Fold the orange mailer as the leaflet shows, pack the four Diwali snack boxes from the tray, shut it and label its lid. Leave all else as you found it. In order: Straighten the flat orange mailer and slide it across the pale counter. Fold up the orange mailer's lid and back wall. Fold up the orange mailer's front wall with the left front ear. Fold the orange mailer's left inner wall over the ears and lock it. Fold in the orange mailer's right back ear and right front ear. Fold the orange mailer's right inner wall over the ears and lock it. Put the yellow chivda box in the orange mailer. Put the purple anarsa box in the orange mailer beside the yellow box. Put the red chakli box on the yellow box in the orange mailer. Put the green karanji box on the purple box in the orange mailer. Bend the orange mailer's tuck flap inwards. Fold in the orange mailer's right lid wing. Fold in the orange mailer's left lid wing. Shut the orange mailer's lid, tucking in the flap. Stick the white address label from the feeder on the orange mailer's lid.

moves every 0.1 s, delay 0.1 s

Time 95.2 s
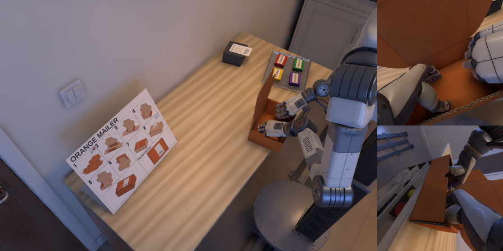C552 R608767477452581533432490427000t513551623i522557627m504556626r488551622l472553609e720696481 L593770451507597524589505454067t515494624i521412625m504411625r487411621l475408608e605704347

Ll494495497
Rt501495500 Ll494495497
Ll494494497
R503504504498495505500 Ll494494496
R503505504499495506500
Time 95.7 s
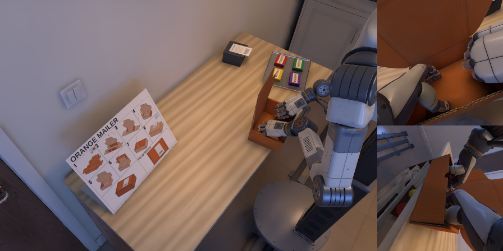C552 R608767477454582534431491428000t513552622i522557627m504556627r488551622l472553609e720696479 L594770451507597524589505454067t515494624i521412625m504411625r487411621l476407608e606704348

R503507504499495507500 Ll494496497
R502511504500495509500
R501513506501496512500 Ll493498500
R501515509502498512500
R502520513504499511500t502496500i500496499 Ll493500501
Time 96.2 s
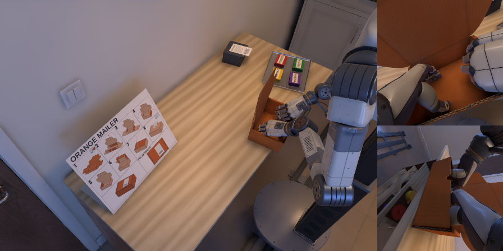C552 R608768474446578532434485426000t512549622i522555626m504555626r488551622l472553609e720695483 L594770451506597523589505454067t515494624i521412625m504411625r487411621l474404605e606704348

R502522517505500509500m500498499
R503522519506500507500 Ll495501501
R505522519t502497501i499496499 Lm500500501
Rt502502499i499493497m500496498 Ll495501500
Rt502505498i498491497m501495498 Lr500500501l495501500
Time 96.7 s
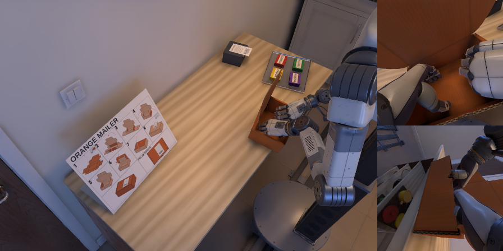C552 R606769474440572534435480427000t513550621i523554627m503555626r488551622l472553609e718694493 L594769451505597524589507454066t515494624i521412625m504413625r487411621l473406607e607704348

Rt503506498 Lm500498501l495501500
Ll495501501
Lm500497501
R508520515
R508521515 Lm500497501r500499499l495501500
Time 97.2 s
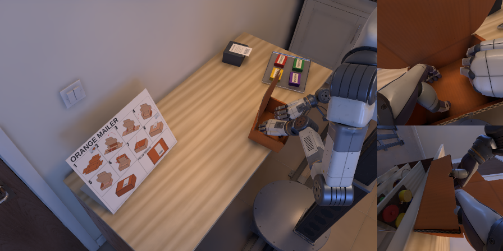C552 R606769474440573534434480428000t513551622i522554627m504555626r488551622l472553609e717694493 L594769451505597523589506454067t515494624i521412625m504413625r487412622l474408608e606704348

R508522514 Ll495499499
R508523514 Ll495500499
R508524514 Lm500497500
Ll494505502
Ll494506503
